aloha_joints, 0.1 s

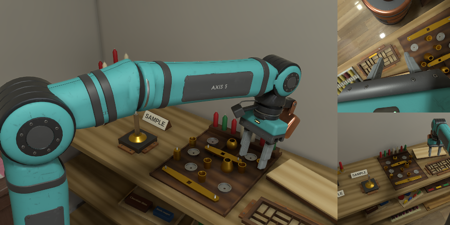R joints 16 0 100 -1 93 -4, 590 -153 204, -22 4 -98, 20 98 0, 57. Camera -79 -537 782, 60 62 -51, 71 -70 -2
[0.273, 0.006, 1.737, -0.020, 1.617, -0.075, 0.52]

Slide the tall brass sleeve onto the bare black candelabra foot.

[0.196, 0.069, 1.734, 0.021, 1.611, 0.059, 0.52]
